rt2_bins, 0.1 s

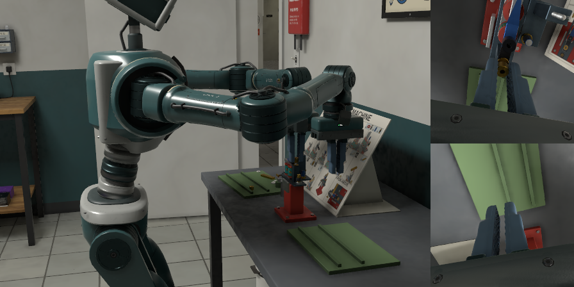R 469 -285 1040, 0 -2 -100, -100 -2 1, 8. L 434 -96 1024, 1 2 -100, 100 1 1, 12. Base. Camera -25 -1442 1379, 17 96 -22, 98 -18 -3

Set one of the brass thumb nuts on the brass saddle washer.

0 128 128 128 128 128 128 234 128 128 128 128 128 128 233 128 128 128
